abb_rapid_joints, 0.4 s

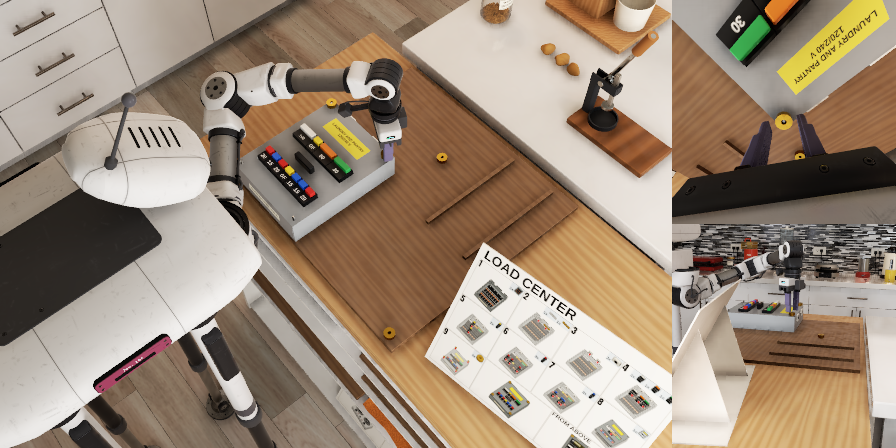R joints -58 103 70 108 72 104 154, 682 18 109, 1 0 -100, 47 88 0, 36. Torso joints 542. Base. Camera -8 -806 1476, 30 45 -84, 78 -62 -6
MoveAbsJ [-58.3,102.7,70.3,108.0,71.6,103.9,154.0], vmax, fine, tool0;
g_MoveTo 35.9;
Set_torso [541.7];
Set_base [0.0,0.0,0.0];

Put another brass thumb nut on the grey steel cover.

MoveAbsJ [-57.5,105.2,67.4,104.9,68.9,106.6,154.6], vmax, fine, tool0;
Set_base [0.1,0.0,0.0];
